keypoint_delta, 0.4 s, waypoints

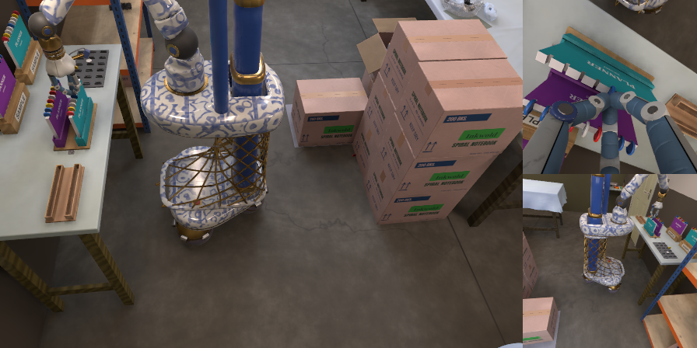R -596 973 1046, 1 100 1, 13 1 -99, 0, tips 0 -7 147, 6 4 147, -6 4 147. Base. Camera 1915, 4 80 59, 100 -6 0

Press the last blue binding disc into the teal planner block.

R500511500499500504500500495t500505498i494496497m506496497 B500500500
